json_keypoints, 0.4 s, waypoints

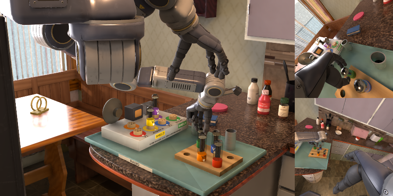R 325 -124 413, 2 27 -96, 100 -4 2, 96, tips 15 -12 123, 21 106 124, 4 106 125, -13 107 122, -28 104 102. L 601 213 95, 0 0 -100, -18 -98 0, 36, tips 15 -21 124, 23 -72 125, 7 -72 125, -10 -40 66, -22 -39 60. Base. Camera -134 -797 603, 43 85 -30, 89 -45 0
{"right": {"points": [321.7, -156.0, 528.7, 266.7, -122.0, 412.1, 382.6, -126.3, 413.9], "thumb": [14.9, -12.1, 123.1], "index": [21.1, 105.7, 124.2], "middle": [3.9, 106.3, 125.3], "ring": [-12.5, 106.7, 121.6], "little": [-28.2, 104.4, 102.2]}, "left": {"points": [600.4, 214.0, 214.6, 595.9, 185.9, 94.7, 605.8, 241.1, 94.4], "thumb": [15.4, -21.1, 124.3], "index": [23.5, -72.0, 125.0], "middle": [6.7, -72.3, 124.7], "ring": [-10.0, -40.3, 66.0], "little": [-21.6, -39.2, 59.6]}, "base": [0.0, 0.0, 0.000]}

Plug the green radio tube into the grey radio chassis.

{"right": {"points": [321.4, -155.7, 528.8, 266.4, -121.8, 412.2, 382.3, -126.0, 414.0], "thumb": [14.9, -12.0, 123.1]}, "left": {"points": [601.1, 214.5, 209.9, 597.1, 191.6, 89.9, 605.0, 236.8, 89.8], "thumb": [15.4, -26.6, 124.3], "index": [23.5, -65.8, 125.0], "middle": [6.7, -66.7, 124.7], "ring": [-10.0, -40.4, 65.9], "little": [-21.3, -39.3, 59.1]}, "base": [0.1, 0.0, 0.000]}
